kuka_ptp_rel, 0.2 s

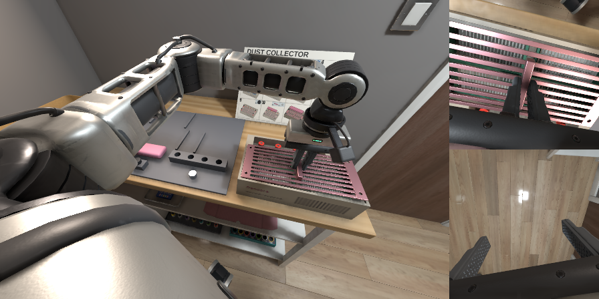R joints -17 121 23 79 -61 98 -128, 398 -479 1090, 0 0 -100, 77 64 0, 110. L joints 95 25 -92 100 92 -89 99, 431 53 917, 5 0 -100, -39 92 -2, 11. Torso joints 345. Base. Head 37 44. Camera 105 50 1222, 57 44 -69, 61 -79 0

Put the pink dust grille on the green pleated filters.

L: PTP_REL {A1 -0.02, A2 -0.45, A3 -0.40, A4 -0.20, A5 -0.15, A6 -0.42, A7 0.18}
L: GRIP(0.0)
